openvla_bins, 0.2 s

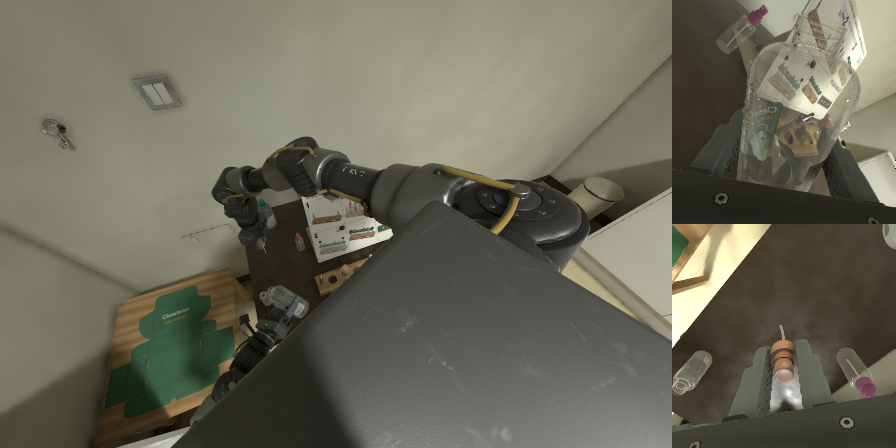R -276 70 826, 0 58 81, 21 -80 57, 22. L -152 252 752, 43 -63 65, 73 -19 -66, 62. Base. Head -44 54. Camera 864, 0 -58 -81

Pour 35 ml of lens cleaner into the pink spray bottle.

128 128 128 128 128 128 29 131 131 131 139 102 147 130 128 128 128 128 128
